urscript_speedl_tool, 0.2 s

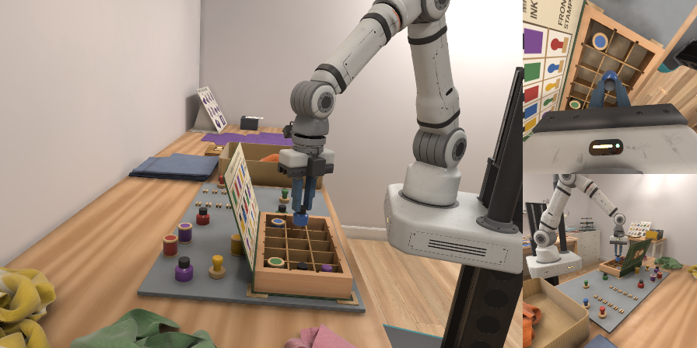R 107 281 727, 0 100 1, 88 -1 47, 19. Camera 402, 2 29 96, 100 -7 0

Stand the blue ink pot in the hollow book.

speedl(in_tool([-0.185, -0.116, 0.016, 0.00, 0.00, 0.00]), a=5)
rq_move(255)
